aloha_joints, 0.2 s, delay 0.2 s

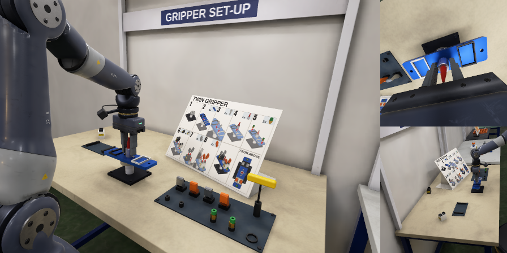R joints -17 16 93 0 71 -161, 423 113 95, -1 0 -100, 2 100 0, 31. Torso joints 406. Base. Camera -42 -423 373, 82 51 -26, 54 -84 5
[-0.301, 0.286, 1.622, -0.001, 1.241, -2.816, 0.28, 0.406, 0.000, 0.000, 0.000]

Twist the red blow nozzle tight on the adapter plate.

[-0.300, 0.287, 1.619, -0.001, 1.243, -2.817, 0.00, 0.406, 0.000, 0.000, 0.000]
